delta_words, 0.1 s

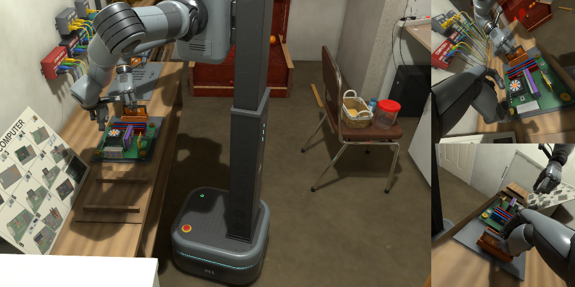R -349 791 1339, 16 98 -7, 1 -8 -100, 3, tips 16 38 123, 24 58 124, 6 57 124, -14 43 56. L -401 717 1073, 0 100 0, 21 0 -98, 16, tips 17 -24 108, 26 -69 109, 6 -44 75, -13 -40 66. Base. Camera 872, 0 60 80, 100 0 0

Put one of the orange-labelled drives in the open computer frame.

R away 1 close 3t502515495i499491497m500492497r500500500 L right 0 open 1t500500500i500500500m500500500r500500500 B500500500
